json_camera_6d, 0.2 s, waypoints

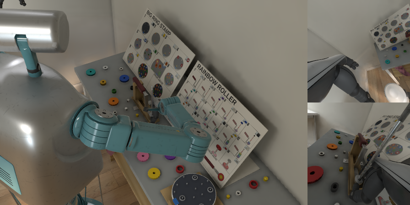R -9 61 1546, -32 65 69, 2 -72 69, 15, tips 17 26 107, 17 68 108, 6 43 68. L -575 -378 1415, -1 69 72, -58 59 -57, 96, tips 15 12 123, 21 -106 124, 4 -106 125. Base. Camera 1975, 1 -69 -72
{"right": {"position": [-0.009, 0.061, 1.546], "rotation": [-0.948, -0.235, -0.214, 0.021, -0.719, 0.695], "gripper": 0.015, "thumb": [0.017, 0.026, 0.107], "index": [0.017, 0.068, 0.108], "middle": [0.006, 0.043, 0.068]}, "left": {"position": [-0.575, -0.378, 1.415], "rotation": [0.816, 0.421, -0.395, -0.577, 0.585, -0.569], "gripper": 0.096, "thumb": [0.015, 0.012, 0.123], "index": [0.021, -0.106, 0.124], "middle": [0.004, -0.106, 0.125]}, "base": [0.000, 0.000, 0.000]}

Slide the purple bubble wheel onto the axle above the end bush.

{"right": {"position": [-0.009, 0.061, 1.546], "rotation": [-0.948, -0.235, -0.215, 0.021, -0.719, 0.694], "gripper": 0.019, "thumb": [0.017, 0.023, 0.106], "index": [0.016, 0.071, 0.108], "middle": [0.006, 0.043, 0.071]}, "left": {"position": [-0.575, -0.378, 1.415], "rotation": [0.817, 0.421, -0.395, -0.577, 0.586, -0.569], "gripper": 0.096, "thumb": [0.015, 0.012, 0.123], "index": [0.021, -0.106, 0.124], "middle": [0.004, -0.106, 0.125]}, "base": [0.000, 0.000, 0.000]}
